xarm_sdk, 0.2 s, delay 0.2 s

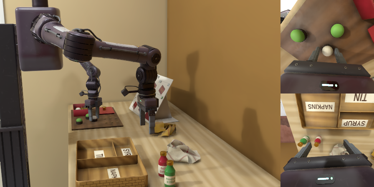R 430 -402 187, 0 0 -100, 0 100 0, 110. L 326 347 32, 0 0 -100, 76 65 0, 51. Base. Camera 58 -1581 573, 28 94 -20, 96 -28 -1
right.set_servo_cartesian([430.1, -401.9, 186.9, -179.8, 0.0, 179.9])
right.set_gripper_position(850)
left.set_servo_cartesian([325.9, 346.6, 31.7, -179.9, 0.1, 130.6])
left.set_gripper_position(393)
base.move(0.0, 0.0, 0.0)

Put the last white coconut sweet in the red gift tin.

right.set_servo_cartesian([430.1, -401.7, 186.9, -179.7, 0.0, 179.9])
left.set_servo_cartesian([326.0, 346.9, 31.9, -180.1, 0.1, 130.6])
left.set_gripper_position(358)
